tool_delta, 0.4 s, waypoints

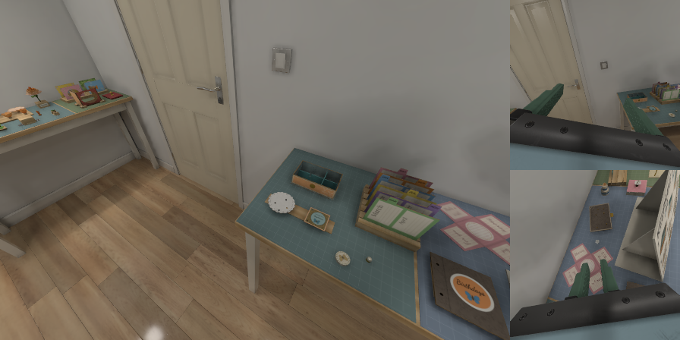R 669 302 265, 66 75 -7, -11 0 -99, 21. L -423 -1 171, 52 7 85, 77 39 -50, 110. Base. Head 2 41. Camera 550, 0 66 75, 100 0 0

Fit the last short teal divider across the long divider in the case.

R500500501 L501501501500500500500 B504457488
